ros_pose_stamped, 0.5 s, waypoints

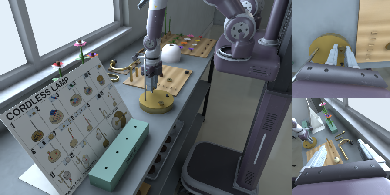R 606 -145 1122, 30 82 -49, 94 -34 -1, 94. L 384 245 861, -1 0 -100, -24 -97 0, 23. Base. Camera -8 1106 1421, 37 -75 -55, -90 -44 0
right_pose: {position: {x: 0.6059, y: -0.1454, z: 1.1222}, orientation: {x: -0.707, y: -0.493, z: -0.413, w: 0.293}}
right_gripper: {position: 0.0940}
left_pose: {position: {x: 0.3839, y: 0.2451, z: 0.8612}, orientation: {x: 0.993, y: -0.119, z: -0.006, w: 0.000}}
left_gripper: {position: 0.0235}
base: {forward: 0.0000, left: 0.0000, turn_left: 0.000}

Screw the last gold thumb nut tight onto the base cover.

right_pose: {position: {x: 0.6056, y: -0.1460, z: 1.1223}, orientation: {x: -0.707, y: -0.493, z: -0.413, w: 0.293}}
left_pose: {position: {x: 0.3828, y: 0.2447, z: 0.8492}, orientation: {x: 0.993, y: -0.119, z: -0.006, w: 0.000}}
left_gripper: {position: 0.0168}
base: {forward: 0.0001, left: 0.0000, turn_left: 0.000}
